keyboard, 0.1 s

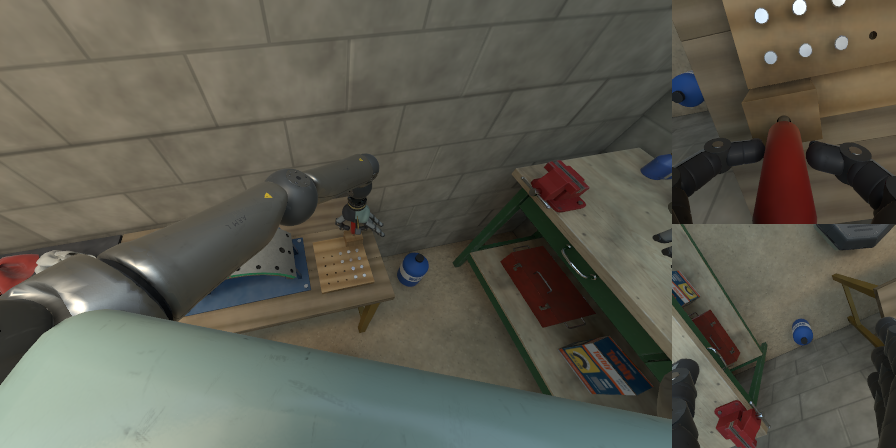R 536 292 141, 0 100 0, -98 0 17, 126, tips 0 -75 145, 23 74 147, 0 74 147, -23 74 147. L 65 761 484, 0 100 -1, -100 0 6, 27, tips 0 24 130, 23 -103 129, 0 -20 131, -23 -100 132. Base. Head 10 56. Camera 1652, 0 83 56, 100 0 0

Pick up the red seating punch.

L> d1 f4 x8 thumb 0 -2 -1 middle 0 1 0
